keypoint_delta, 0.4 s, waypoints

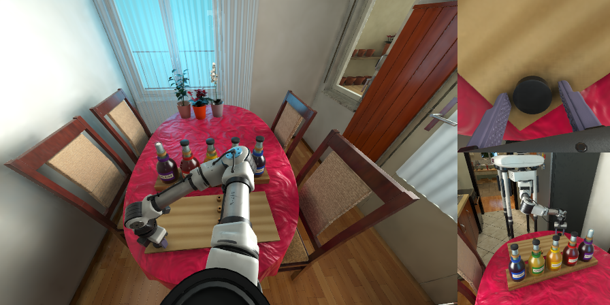R -291 685 245, 0 100 1, 94 1 -35, 58. Base. Head -11 40. Camera 1469, 0 64 77, 100 0 0

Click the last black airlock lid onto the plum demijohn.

R500500500536500486465499513 B500500500
